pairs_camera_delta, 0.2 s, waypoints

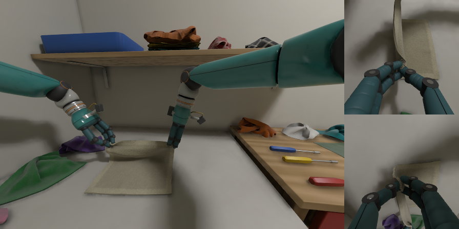R 2 105 427, -25 92 31, -9 30 -95, 0, tips 0 -7 146, 12 5 148, -12 4 147. L -241 108 431, 58 79 21, -7 31 -95, 0, tips 0 4 146, 12 -7 147, -12 -4 148. Base. Head 3 17. Camera 1086, 0 -96 -30

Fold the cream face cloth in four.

R: position x=-3 y=-12 z=-14 thumb thumb_x=+0 thumb_y=+18 thumb_z=-9 index index_x=+0 index_y=-16 index_z=-8 middle middle_x=+0 middle_y=-13 middle_z=-6 | L: position x=-3 y=-11 z=-16 thumb thumb_x=+0 thumb_y=-19 thumb_z=-10 index index_x=+0 index_y=+15 index_z=-7 middle middle_x=+0 middle_y=+16 middle_z=-8 | base forward=+0 left=+0 turn_left=+0.0 | head pan=+0.1 tilt=+0.1
